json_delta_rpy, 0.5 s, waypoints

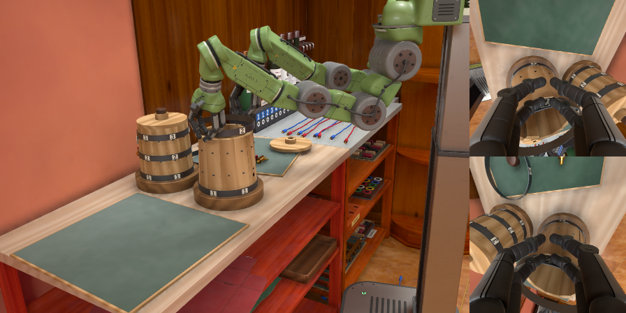R 563 171 252, 29 12 -95, -95 14 -27, 5, tips 18 -10 147, 18 11 146, -18 11 147, -18 -11 147. L 597 411 253, 24 -20 -95, 95 -14 27, 5, tips 19 10 146, 18 -10 147, -18 -11 147, -18 10 147. Base. Camera 88 1606 643, 31 -89 -34, -95 -32 -5

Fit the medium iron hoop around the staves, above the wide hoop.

{"right": {"position": {"x": 4.0, "y": 3.9, "z": -40.6}, "rotation": {"roll": 0.7, "pitch": -1.3, "yaw": 0.0}, "thumb": {"thumb_x": 0.0, "thumb_y": -0.1, "thumb_z": 0.0}, "index": {"index_x": 0.0, "index_y": -0.1, "index_z": 0.6}, "middle": {"middle_x": 0.0, "middle_y": -3.0, "middle_z": 0.0}, "ring": {"ring_x": 0.0, "ring_y": 0.7, "ring_z": 0.0}}, "left": {"position": {"x": 5.8, "y": -6.0, "z": -40.9}, "rotation": {"roll": -0.8, "pitch": -1.3, "yaw": -0.4}, "thumb": {"thumb_x": 0.0, "thumb_y": 0.0, "thumb_z": -0.5}, "index": {"index_x": 0.0, "index_y": -0.4, "index_z": -0.5}, "middle": {"middle_x": 0.0, "middle_y": -1.1, "middle_z": 0.8}, "ring": {"ring_x": 0.0, "ring_y": 1.0, "ring_z": -0.1}}, "base": {"forward": 0.0, "left": -0.1, "turn_left": 0.0}}
